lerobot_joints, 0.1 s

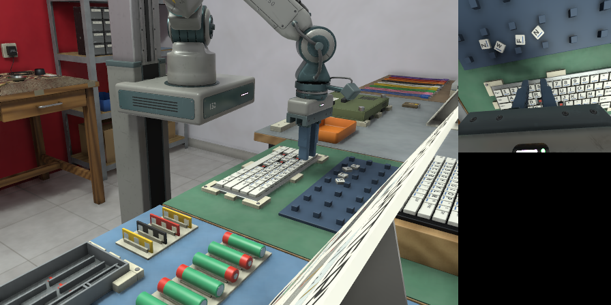R joints -114 -56 -125 112 -64 49 37, 488 -201 49, 0 1 -100, -21 -98 -1, 20. Torso joints 523. Base. Camera 712 -972 324, -45 83 -33, 88 48 1
{"j1.pos": -113.6, "j2.pos": -56.4, "j3.pos": -124.7, "j4.pos": 111.9, "j5.pos": -63.5, "j6.pos": 49.4, "j7.pos": 36.8, "grip.pos": 18, "t1.pos": 522.8, "forward.pos": 0.0, "left.pos": 0.0, "turn_left.pos": 0.0}

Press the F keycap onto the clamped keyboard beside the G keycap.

{"j1.pos": -120.2, "j2.pos": -60.8, "j3.pos": -125.5, "j4.pos": 101.3, "j5.pos": -61.7, "j6.pos": 53.2, "j7.pos": 37.8, "grip.pos": 18, "t1.pos": 522.9, "forward.pos": -0.1, "left.pos": 0.0, "turn_left.pos": 0.0}
